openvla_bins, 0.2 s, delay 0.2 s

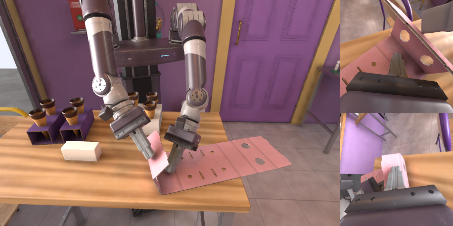R -56 109 527, 54 83 -13, -84 55 6, 0. L 3 164 586, -37 93 -8, -82 -29 49, 0. Base. Camera 1307, 0 -86 -50

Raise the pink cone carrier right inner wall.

96 148 129 127 125 130 135 128 127 127 128 128 128 0 128 128 128
